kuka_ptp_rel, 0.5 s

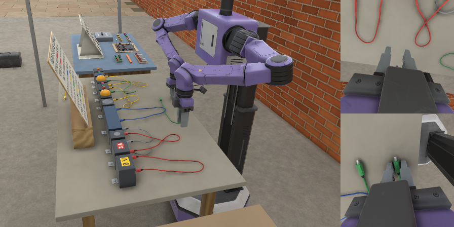R joints 70 52 59 137 -110 -83 -156, 238 -148 814, 0 0 -100, -99 -11 0, 18. L joints 110 92 55 129 -72 -95 68, 364 359 947, 0 0 -100, 3 -100 0, 30. Torso joints 821. Base. Camera 744 1380 1569, -27 -84 -47, -96 28 5

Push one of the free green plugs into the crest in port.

R: PTP_REL {A1 4.34, A2 1.62, A3 0.99, A4 3.99, A5 5.44, A6 -2.79, A7 1.74}
R: GRIP(0.0)
